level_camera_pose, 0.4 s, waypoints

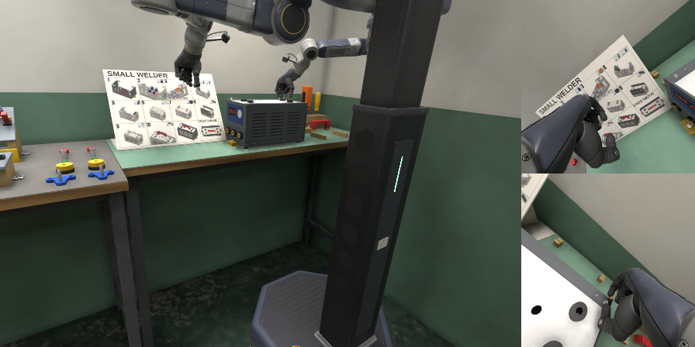R 112 111 1341, 0 100 0, -62 0 79, 8, tips 18 30 106, 18 63 108, 6 43 74, -10 40 66, -21 39 59. L -240 67 1061, 0 100 0, 56 0 -83, 16, tips 17 -25 106, 17 -69 107, 7 -43 74, -10 -41 66, -21 -39 60. Base. Camera 1104, 2 34 94, 100 -5 0
R528528585500600500438500579008t500500500i500500500m500500500r500500500l500500500 L440517515500600500556500417016t500500500i500500500m500500500r500500500l500500500 B500500500

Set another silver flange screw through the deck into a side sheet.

R532526589500600500438500579008t500499500l501500499 Lr500500499
